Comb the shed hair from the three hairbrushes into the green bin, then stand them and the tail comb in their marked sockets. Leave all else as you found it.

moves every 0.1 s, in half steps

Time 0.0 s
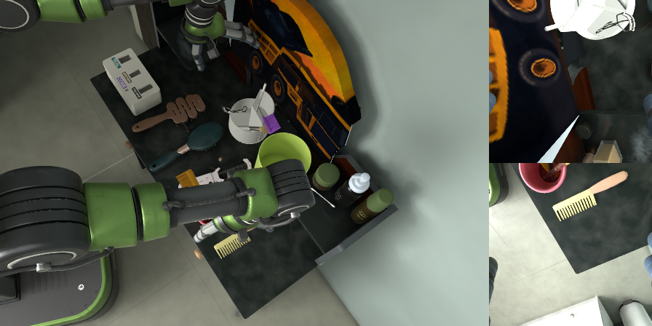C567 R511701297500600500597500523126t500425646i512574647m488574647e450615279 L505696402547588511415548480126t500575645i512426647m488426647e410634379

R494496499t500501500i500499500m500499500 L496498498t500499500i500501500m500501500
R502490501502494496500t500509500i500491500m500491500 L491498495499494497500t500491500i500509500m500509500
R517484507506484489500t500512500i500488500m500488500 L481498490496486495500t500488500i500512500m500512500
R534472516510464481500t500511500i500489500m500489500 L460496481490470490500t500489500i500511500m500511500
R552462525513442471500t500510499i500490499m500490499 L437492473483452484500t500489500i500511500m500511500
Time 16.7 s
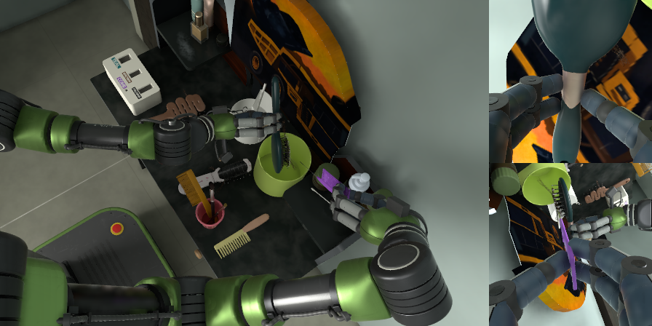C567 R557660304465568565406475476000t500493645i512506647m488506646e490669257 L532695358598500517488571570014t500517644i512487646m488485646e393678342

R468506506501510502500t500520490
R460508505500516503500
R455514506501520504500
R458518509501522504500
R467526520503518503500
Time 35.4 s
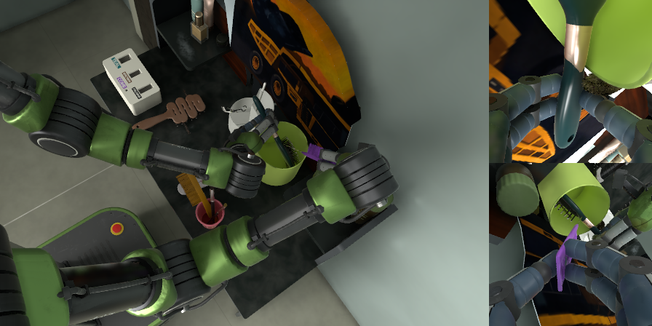C567 R559686331474583550404473495000t500488647i512503645m488500643e484670269 L530717370547530583431571514013t500516645i512486646m488485646e433664335

R505470481
R504472483
R503476487
R501482492
R500488494
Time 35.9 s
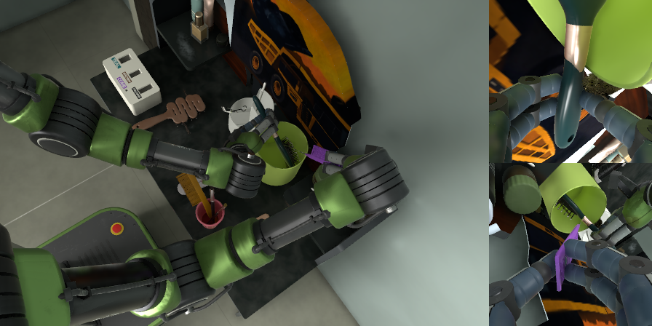C567 R560681328474583550404473495000t500488647i512503645m488500643e486669269 L530717370547530583431571514013t500516645i512486646m488485646e433664335

hold
hold
hold
R495494497500504500500 L496492501
R492490494499506498500 L497486503
R487482485500512497500 L497476505500506503500
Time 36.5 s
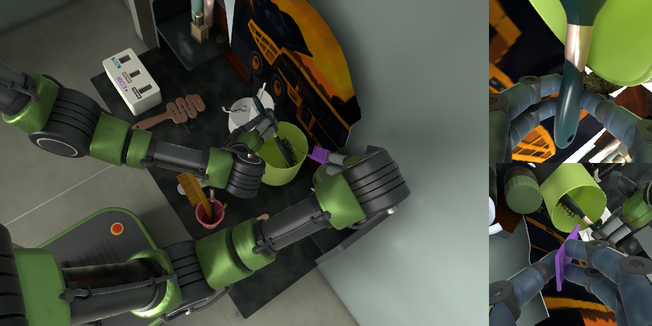C567 R560680327475583550404473496000t500488647i512503645m488500643e486669269 L530717371547530583431571514013t500516645i512486646m488485646e433665335

R483474480500516497500 L495470507500512506500
R479470475500520497500 L496468508499518508500
R474468475499522496500 L496468508498522510500
R471470475500522494500 L498468510499524511500
R468472477500522494500 L498472510499524511500
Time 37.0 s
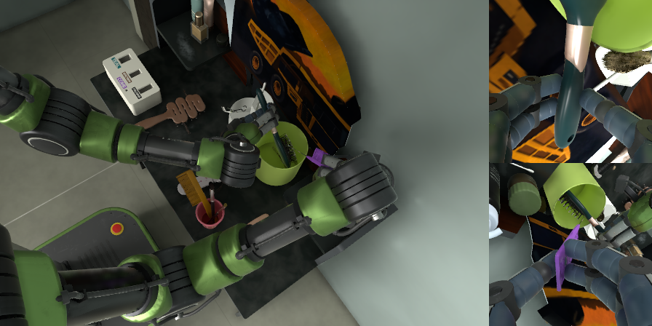C567 R558676323483583553403475507000t500488647i512503645m488500643e482671267 L530712372554533577429568520013t500516645i512486646m488485646e427668337

R465474477502524496500 L499474508500524513500
R462476480500524497500 L499474508500526513500
R460480481500526497500 L501474510500526513500
R457482484499524496500 L501474510501526510500
R456486485500524494500 L503474510501524510500
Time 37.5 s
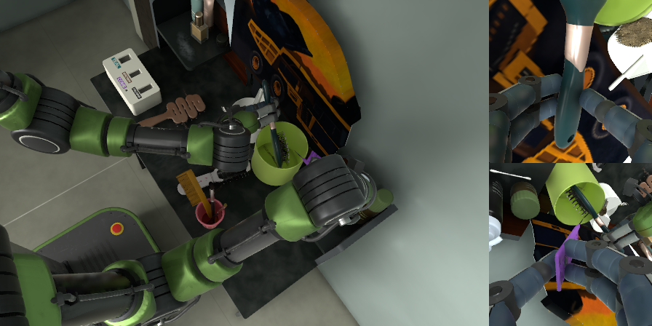C567 R550671319496583555406478525000t500488647i512503645m488500643e474674265 L531706373564539566428561534013t500516645i512486646m488485646e421671339

R453488487500524494500 L503474510499524511500
R454492489500522497500 L506470513499524511500
R457496492500520497500 L507468515499524511500
R466498494500516497500 L510468515501520510500
R476498496500512497500 L510468515501516507500
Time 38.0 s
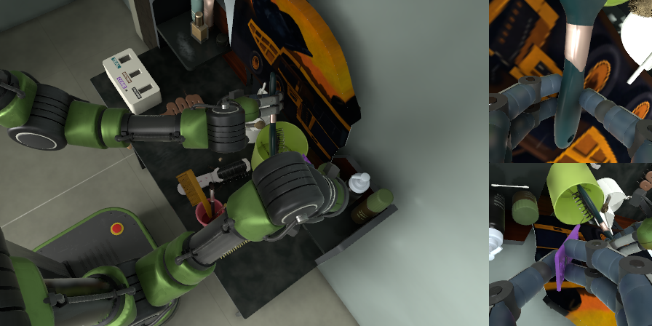C567 R543669316506583555410481539000t500488647i512503645m488500643e465677262 L532701376571545554430555545013t500516645i512486646m488485646e419672341

R485498497 L509474511
L506482508
L503488503498502501500
hold
hold
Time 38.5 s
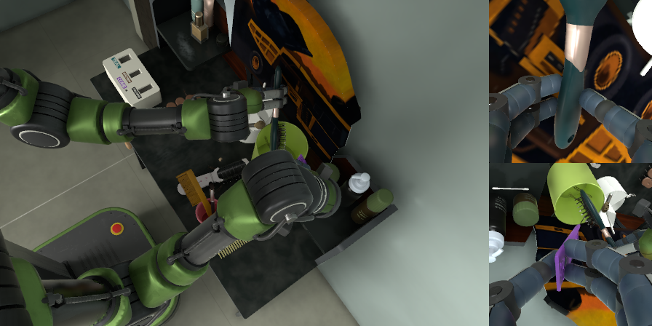C567 R541669316508583555411482541000t500488647i512503645m488500643e464677261 L534697377572547551431554548013t500516645i512486646m488485646e420671342

hold
hold
R497502500500494497500 L498496501500500503500
R499506496503488495500 L500492500501502507500
R501510492507480489500 L503488500503502513500
R502514490508472485500 L506484500504504520500
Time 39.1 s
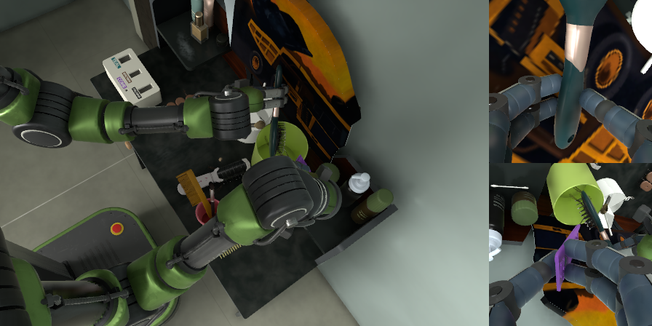C567 R541670316507582557408483536000t500488647i512503645m488500643e462677260 L534697377571549551429551549013t500516645i512486646m488485646e421671342

R504518489511466483500 L507480499505504525500
R507520489512462480500 L507478499506504526500
R508520491512462480500 L507478499505504525500
R506516492510466481500i500484491m500482488 L506480500504504523500
R505512493508472485500 L504484502503504519500
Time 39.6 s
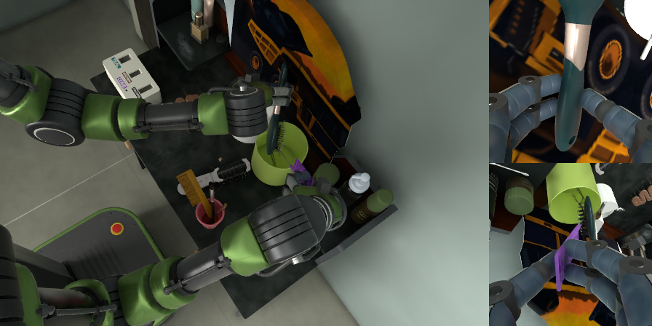C567 R543674314502577564401493511000t500488647i512503644m488500643e457678256 L536693377563558551423537552013t500516645i512486646m488486646e429667341

R502508496507480489500 L504488502502502514500
L501492502502502509500m500516494
hold
R498500501
hold
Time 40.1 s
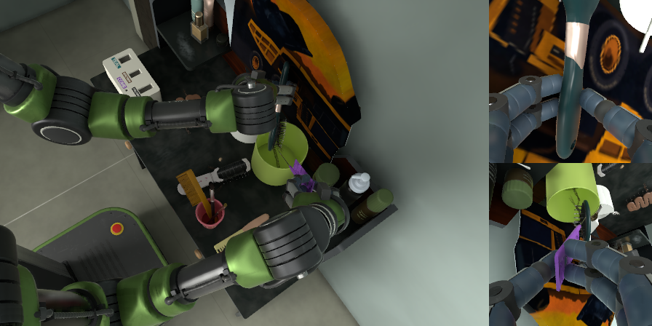C567 R543675313500575566400498503000t500488647i512503645m488500643e456678255 L537692377560562551422531554011t500515645i512487646m488487645e431666341

hold
hold
hold
hold
hold
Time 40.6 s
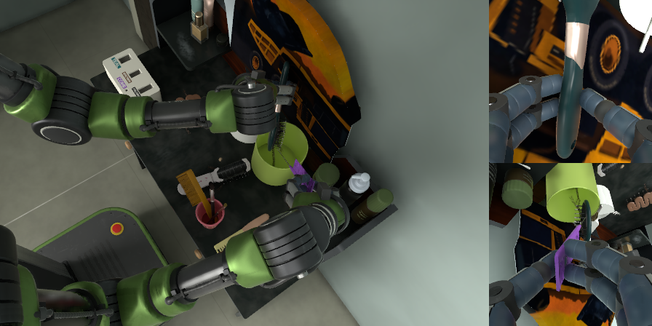C567 R544676313500575566400498503000t500488647i512503645m488500643e456678255 L537692377560562551422531554011t500515645i512487646m488487645e431666341

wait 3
R495498497502502499500 L499498498
R491498492502502496500 L500498494
R486500486504506492500 L502498490
R477500482504510486500t500522489m500483489 L504498486
R471500488506512482500 L504498483
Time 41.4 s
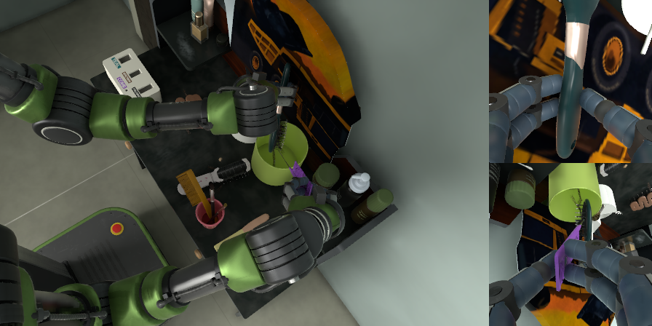C567 R543676312503574567400500505000t500488647i512503645m488500643e451679254 L537692376560562551422531554011t500515645i512487646m488487645e432665341

R468498496507514481500 L504498483
R468496506507514481500 L504498483
R469496513507512481500 L504498486
R473496520506510485500 L504498489t500478489m500514495
R477496522505508488500 L504498492
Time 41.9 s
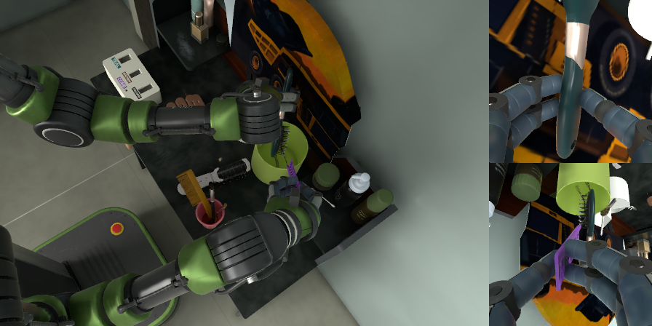C567 R537675312519569569402513515000t500488647i512503645m488500643e437678248 L539692373560562551422531554011t500515645i512487646m488487646e434664340

R481496518504506492500
R487496513502504493500
hold
hold
R496498501
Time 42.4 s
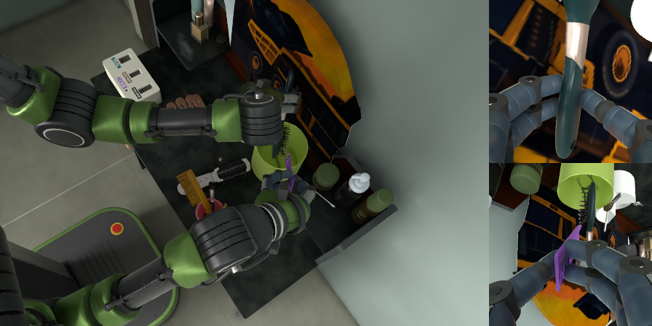C567 R535675315524568570403517517000t500488647i512503645m488500643e434678246 L539692372560562551422531554011t500515644i512487646m488487646e434664339

hold
hold
R502500499504500499500
R504502499507500499500
R507504499507500499500
R506502500507500499500
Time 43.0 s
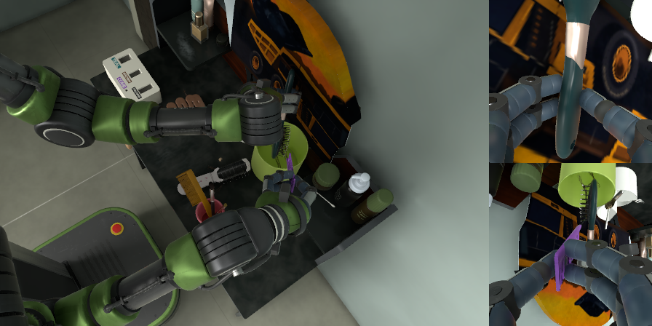C567 R536675315524565571403517518000t500488647i512503645m488500643e433677246 L539692372560562551422531554011t500515644i512487646m488487646e434664339

R504502502
R501504504
R499508508
R499510514
R497512518
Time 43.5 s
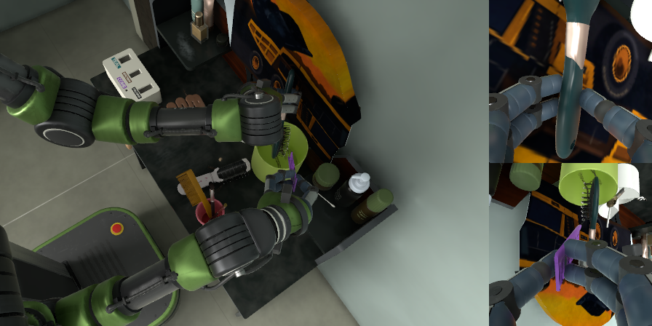C567 R537677316525564573403516518000t500488647i512503645m488500643e433677246 L539692372560562551422531554011t500515644i512487646m488487646e434664339

R498512520
R498512520
R500510518
R501510517
R501510517
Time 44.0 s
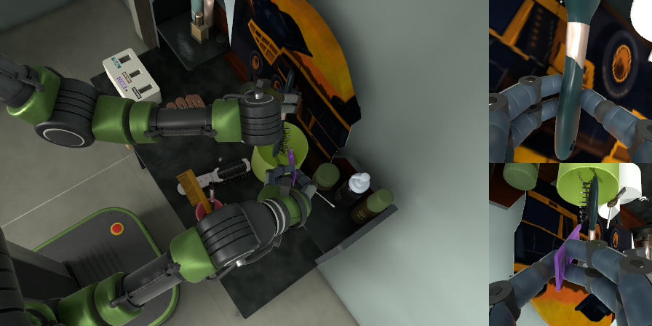C567 R537679320525564573403517518000t500488647i512503644m488500643e434678246 L539692372560562551422531554011t500515644i512487646m488487646e434664339

R502510514
R500508513
R498506510
hold
R497500503
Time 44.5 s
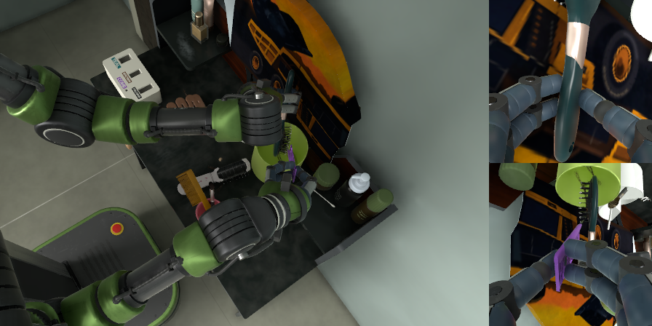C567 R538681322525564573403517518000t500488647i512502644m488500643e435678246 L539692372560562551422531554011t500514644i512486646m488487646e434664339

hold
hold
hold
hold
hold
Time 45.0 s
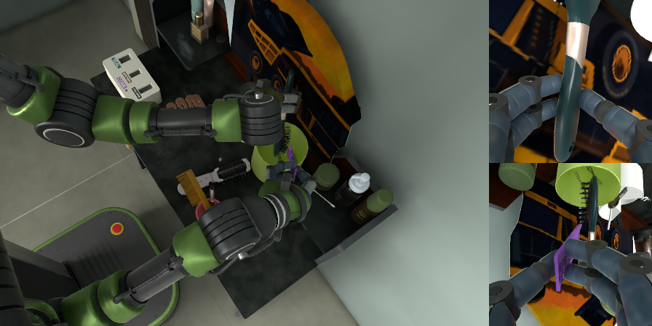C567 R538681322525564573403517518000t500488647i512502644m488500643e435678246 L539692372560562551422531554011t500514644i512486646m488487646e434664339

hold
hold
R500498497
R503496495
R507494489
R506490485
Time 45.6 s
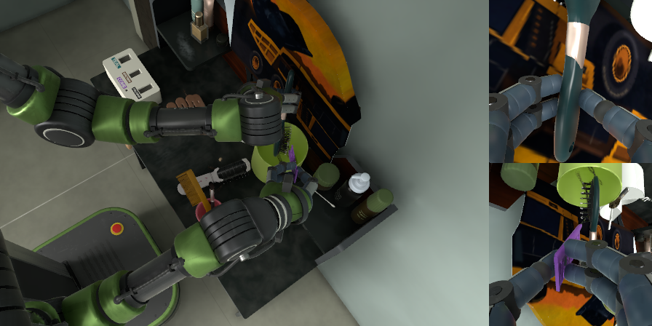C567 R538681321525564573403517518000t500488647i512502644m488500643e436678246 L539692372560562551422531554011t500514644i512486646m488487646e434664339

R506488482
R505488481
R502486480
R500486479
R502488472
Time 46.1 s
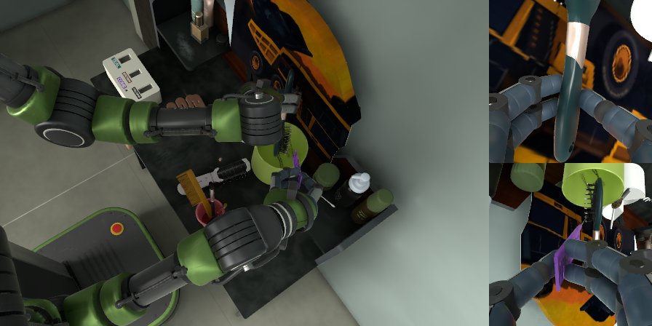C567 R540679318525564573403516518000t500488647i512503644m488500643e436678247 L539692372560562551422531554011t500514644i512486646m488487646e434664339

R506492466501498502500
R512500461503496503500
R515508462504492505500
R518518462505490506500
R519526466508490506500
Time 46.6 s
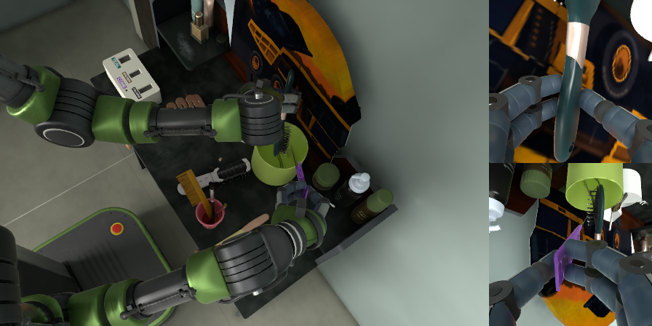C567 R542679311521563575402514515000t500488647i512503644m488500643e436678249 L539692372560562551422531554011t500514644i512486646m488487646e434664339

R520532470508490506500
R518534477508490506500
R515536490506490508500
R510536502505492506500
R504530515
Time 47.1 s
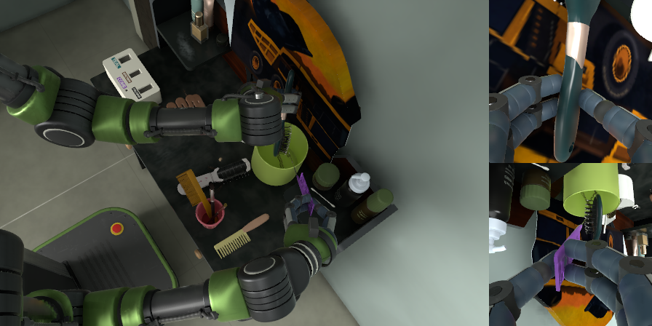C567 R546686307512560579401508509000t500488647i512503644m488500643e440678251 L539692372560562551422531554011t500514644i512486646m488487646e434664339

R500524521
R495518525
R493516526
R493514526
R494512524
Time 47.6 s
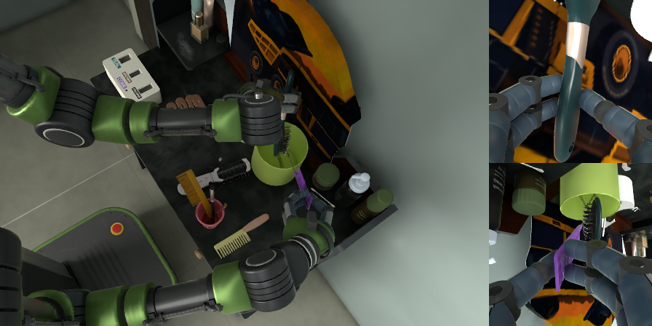C567 R546691312511560579401507508000t500488647i512503644m488500643e440678251 L539692372560562551422531554011t500514644i512486646m488487646e434664339

R495510519
R496506514
hold
hold
hold
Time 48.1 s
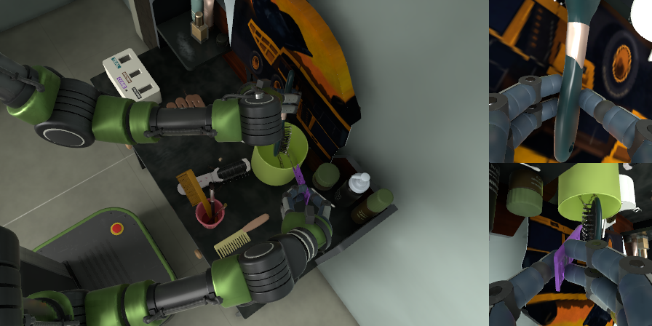C567 R546692314511560579401507508000t500488647i512503644m488500643e440678251 L539692372560562551422531554011t500514644i512486646m488487646e434664339

hold
R496496495
R498492488
R499486480
R500482472
R500482469
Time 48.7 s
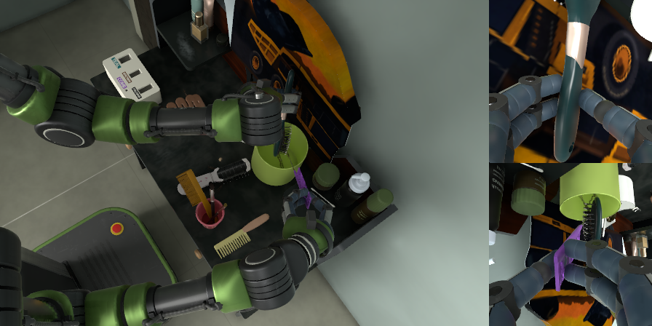C567 R546691311511560580401507508000t500488647i512503644m488500643e440678251 L539692372560562551422531554011t500514644i512486646m488487646e434664339

R498484470
R497492474 Lt500480491m500515494
R495502481
R494510492i500483491m500484490
R493516504
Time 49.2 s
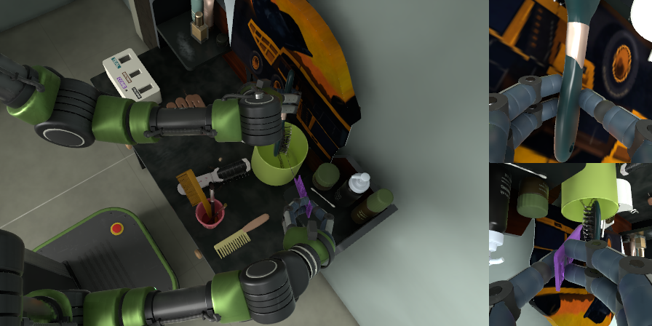C567 R546690307511560579401507508000t500488647i512502644m488500643e439678251 L539692372560562551422531554011t500514644i512486646m488487646e434664339

R492516515
R492516522
R494514524
R495514525
R493514526
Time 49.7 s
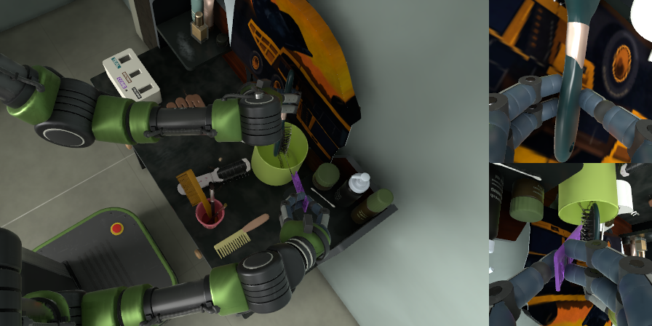C567 R545694311511560579401507508000t500488647i512502645m488500643e438678251 L539692372560562551422531554011t500514644i512486646m488487646e434664339

R493512526
R492512525
R494512524
R495510519
R496506514
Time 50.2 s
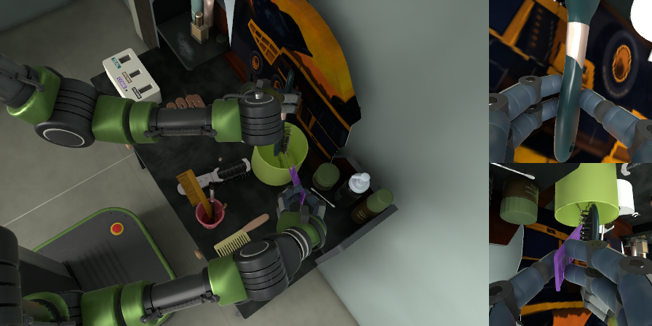C567 R544697316511560579401507508000t500488647i512502645m488500643e438678250 L539692372560562551422531554011t500514644i512486646m488487646e434664339

hold
hold
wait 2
R497502505
R496504508
R496508517
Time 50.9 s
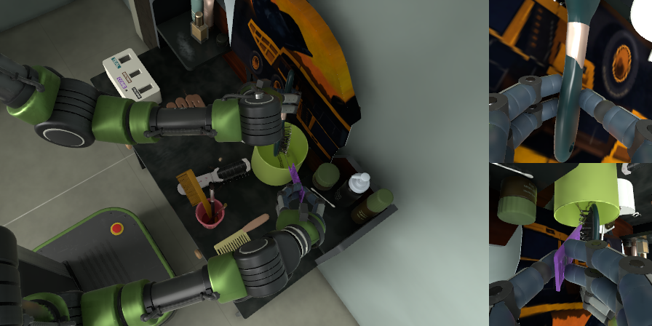C567 R544697317511560580401507508000t500488647i512502645m488500643e438678250 L539692372560562551422531554011t500514644i512486646m488487646e434664339

R494512521
R495514525
R495514525
R495512522
R496510517
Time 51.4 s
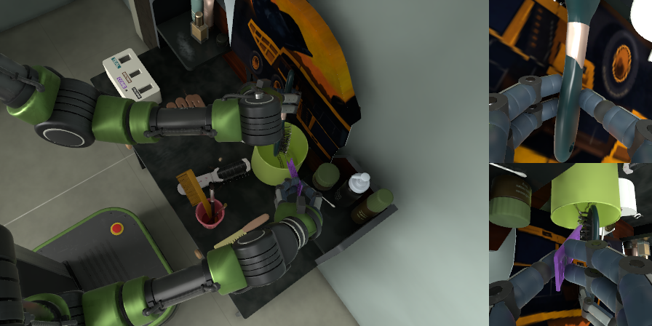C567 R544700321511560579401507508000t500488647i512502645m488500643e439678250 L539692372560562551422531554011t500514644i512486646m488487646e434664339

R499504511499502498500
R501500504499506496500
R498496501498512491500
R494496502497518487500
R494494502497520487500
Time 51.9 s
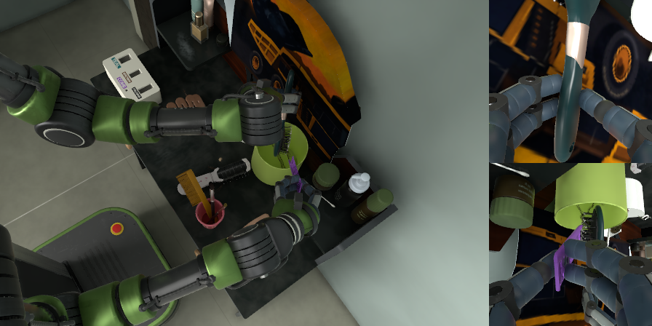C567 R544701322517560578402511513000t500488647i512502645m488500643e437678248 L539692372560562551422531554011t500514644i512486646m488487646e434664339

R500494503497520487500
R504494502
R508496501
hold
R503498500
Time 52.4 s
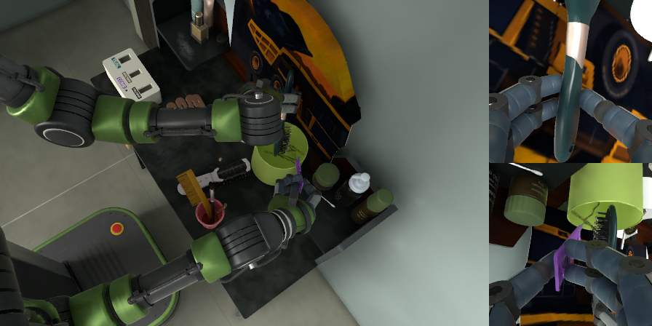C567 R545700323527560575404517522000t500488647i512502645m488500643e436678247 L539692372560562551422531554011t500514644i512486646m488487646e434664339

hold
hold
hold
hold
hold
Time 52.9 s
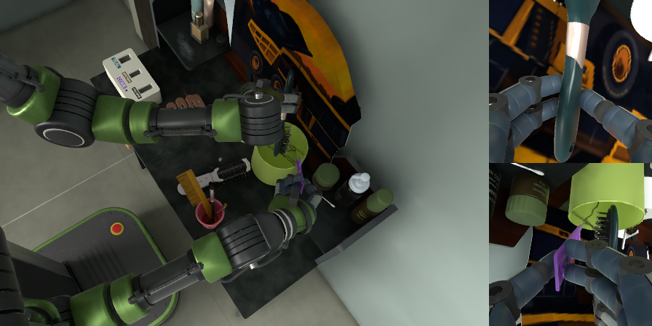C567 R546700323527560575404517522000t500488647i512502645m488500643e436678247 L539692372560562551422531554011t500514644i512486646m488487646e434664339

hold
hold
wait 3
R497498503 L494500500
R495498504 L494504500
R494498505 L492508499
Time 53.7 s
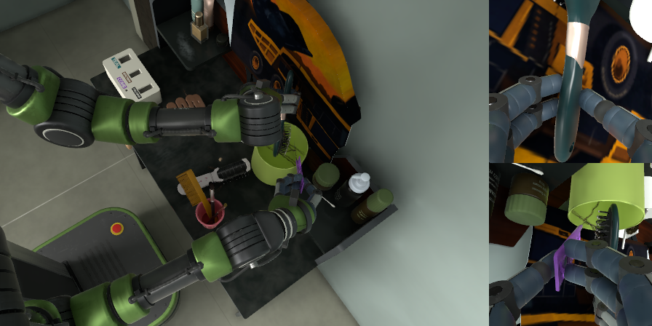C567 R546700323527560575404517522000t500488647i512502645m488500643e436678247 L539693372560562551422531554011t500514644i512486646m488487646e434664339

R492498506 L492510499
R492500506 L490512498
R491500508 L490514498
R491500508 L489516496
R489498509 L487516497
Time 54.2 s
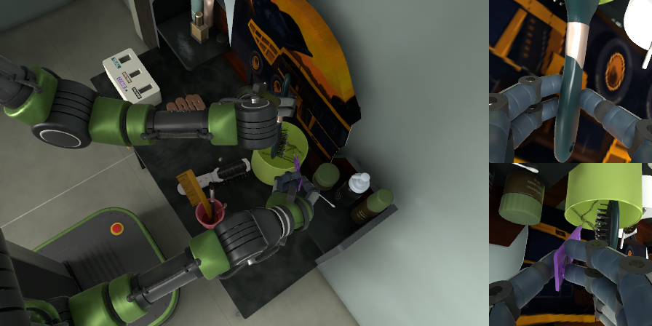C567 R545700324527560575404517522000t500488647i512502645m488500643e436678246 L538695372560562551422531554011t500514644i512486646m488487646e432665339

R491498511 L487518497
R491498511 L487518497
R491500511 L487516497
R491500508 L489516499
R491498508 L490514498
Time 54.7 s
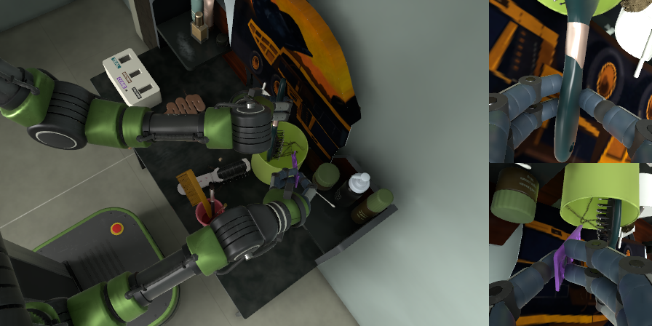C567 R543701326527560575404517522000t500488647i512502645m488500643e436678246 L536699371560562551422531554011t500514644i512486646m488487646e430666339

R491498508 L490514498
R492498506 L490510498
R494498505 L492508499
L494504500
hold
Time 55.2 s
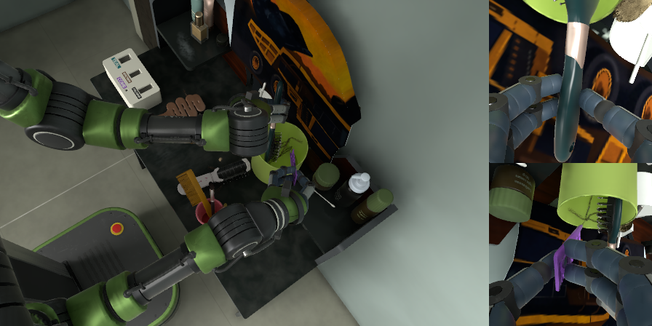C567 R542700327527560575404517522000t500488647i512502645m488500643e436678246 L535701371560562551422531554011t500514644i512486646m488487646e429667339

R496498501 L497500500
hold
hold
hold
hold
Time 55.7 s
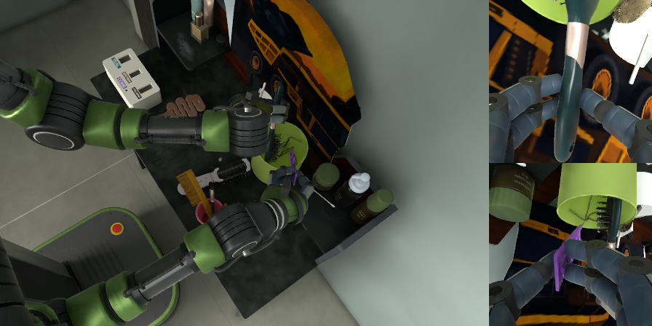C567 R542700327527560575404517522000t500488647i512502645m488500643e435678245 L535702371560562551422531554011t500514644i512486646m488487646e429667339

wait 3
R498498501
R497494503
R497490505
R496486508
R498484510
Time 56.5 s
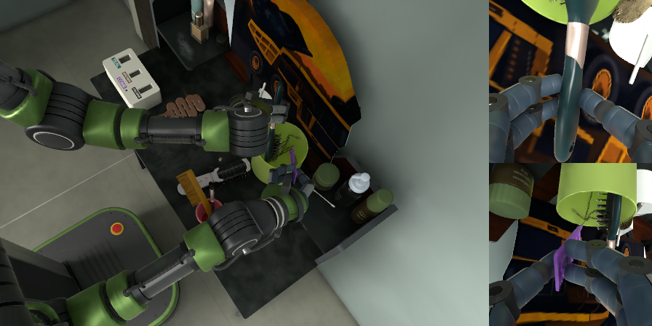C567 R542699328527560575404517522000t500488647i512502645m488500643e436678245 L535702371560562551422531554011t500514644i512486646m488487646e429667339

R496482511
R496480511
R495478512
R496480511
R496482511
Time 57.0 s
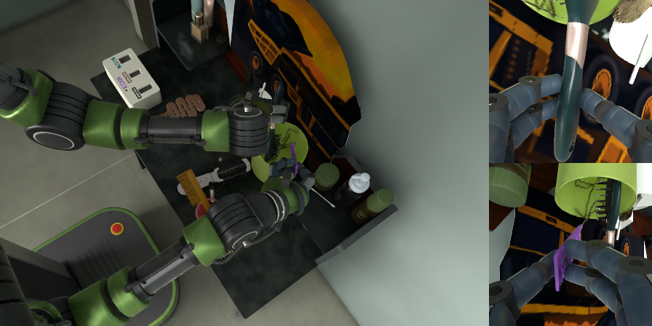C567 R542696330527560575404517522000t500488647i512502645m488500643e437678246 L535702371560562551422531554011t500514644i512486646m488487646e429667339

R496486508
R497488505
hold
hold
R496498501
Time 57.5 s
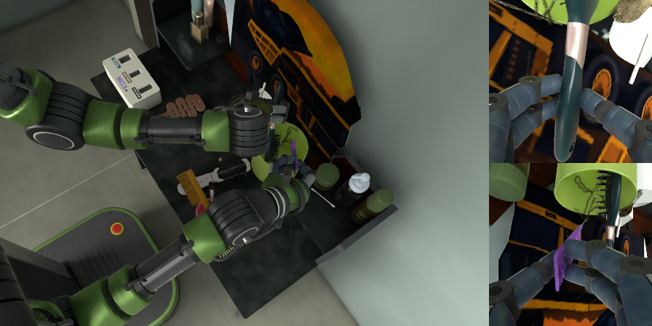C567 R542694331527560575404517522000t500488647i512502645m488500643e438678246 L535702371560562551422531554011t500514644i512486646m488487646e429667339

hold
hold
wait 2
R497496500 L497494500
R497492497 L497490500
R495486494 L497480500
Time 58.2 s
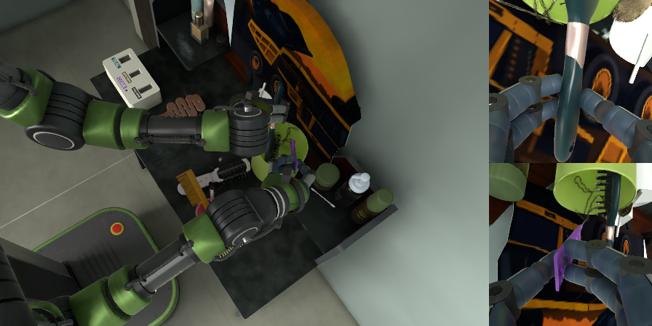C567 R541694331527560575404517522000t500488647i512502645m488500643e438678246 L535701371560562551422531554011t500514644i512486646m488487646e429667339

R495482491 L497472500
R493478488 L497464500
R491474486 L497460500
R491472486 L498456501
R491470484 L498452501
